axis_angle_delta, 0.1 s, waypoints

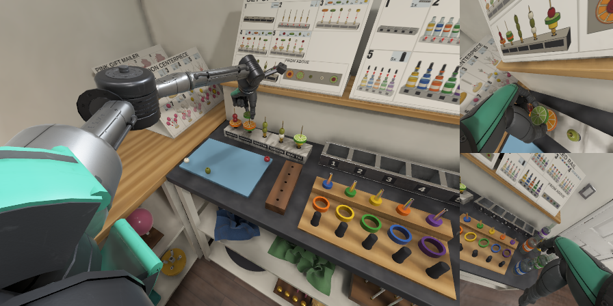R 441 -177 281, 0 0 -100, 100 0 0, 96, tips 15 -12 123, 21 106 124, 4 106 125, -13 107 122, -28 104 102. L 662 465 126, 6 -4 -100, -53 -85 0, 24, tips 15 -20 124, 15 -73 125, 7 -44 68, -10 -41 61, -22 -41 55. Base. Head 41 35. Camera 125 57 515, 53 53 -66, 65 -76 -9

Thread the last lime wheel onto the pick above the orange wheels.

right position: 0.0 -0.1 0.0
left position: 0.0 0.0 -2.1; gripper: 1.0; thumb: 0.0 -0.5 -0.1; index: 0.0 0.5 -0.1; middle: 0.0 0.0 0.0; ring: 0.1 0.1 0.1; little: 0.0 0.0 0.0
base: 0.0 0.0 0.0
head: -0.7 -0.1
